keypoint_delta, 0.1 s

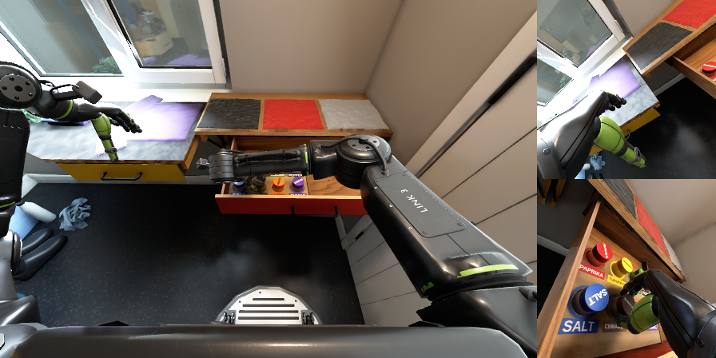R -34 490 395, 23 97 1, 37 -10 92, 33, tips 15 21 124, 24 68 125, 6 69 126, -10 43 56, -22 42 50. L -380 304 382, 0 100 0, 0 0 -100, 96, tips 15 12 123, 21 -106 124, 4 -106 125, -13 -107 122, -28 -104 102. Base. Head 0 50. Camera 543, 0 77 64, 100 0 0

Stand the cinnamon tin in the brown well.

R500500500502500504499501496t500498500i500501500m500501500r500500500l501499501 L500500500500501500500500500 B500500500 E501500
